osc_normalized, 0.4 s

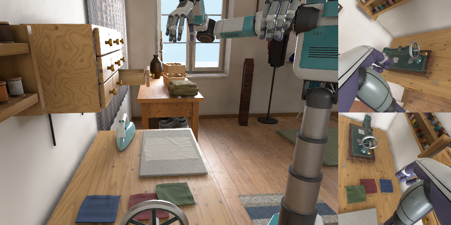R 426 -424 571, -4 5 -100, 99 14 -4, 93, tips 15 -10 122, 21 103 119, 4 105 123, -13 105 119, -28 101 98. L 515 -79 575, 0 0 -100, -100 0 0, 93, tips 15 10 122, 21 -103 119, 4 -105 123, -13 -106 119, -28 -102 98. Camera 1149 123 570, -72 -62 -31, -65 76 0

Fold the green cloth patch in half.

[0.177, 0.063, -0.190, 0.087, 0.032, 0.299, -1.00, 0.000, 0.000, 0.000, 0.000, 0.000, 0.000, 0.000, 0.000, 0.000, 0.000, 0.000, 0.000, 0.000, 0.000, 0.000, 0.000, 0.000, 0.000, 0.000, 0.000, 0.000, -1.00, 0.000, 0.000, 0.000, 0.000, 0.000, 0.000, 0.000, 0.000, 0.000, 0.000, 0.000, 0.000, 0.000, 0.000, 0.000]
